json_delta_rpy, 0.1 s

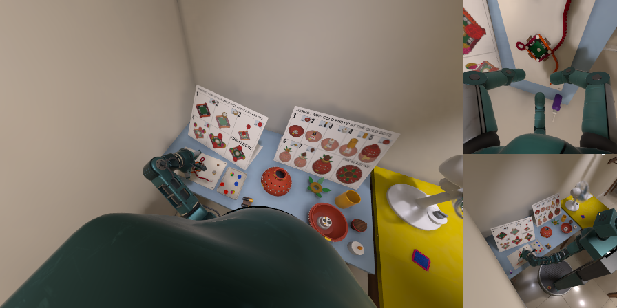R 315 393 843, 32 26 -91, -90 39 -20, 42, tips 0 -35 142, 23 13 137, -23 13 137. Base. Camera 91 34 1487, 48 27 -84, 48 -87 0

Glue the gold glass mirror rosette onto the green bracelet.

{"arm": {"position": {"x": 4.0, "y": -7.0, "z": -0.2}, "rotation": {"roll": -0.9, "pitch": 0.9, "yaw": -0.6}, "grip": 0.23}}
